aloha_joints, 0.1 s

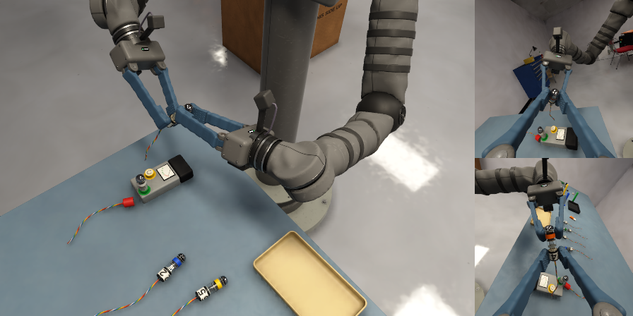R joints 36 23 -36 112 -142 76 110, 550 45 191, 36 79 -50, 86 -7 50, 18. L joints 28 20 -7 90 -107 105 53, 537 87 218, -2 -99 -10, -87 7 -49, 17. Camera 915 471 786, -49 -35 -80, -58 81 0
[0.494, 0.353, -0.130, 1.568, -1.872, 1.830, 0.929, 0.14, 0.623, 0.393, -0.634, 1.960, -2.478, 1.331, 1.916, 0.15]

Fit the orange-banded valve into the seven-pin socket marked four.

[0.495, 0.342, -0.142, 1.551, -1.877, 1.818, 0.918, 0.00, 0.624, 0.392, -0.633, 1.960, -2.476, 1.331, 1.915, 0.00]
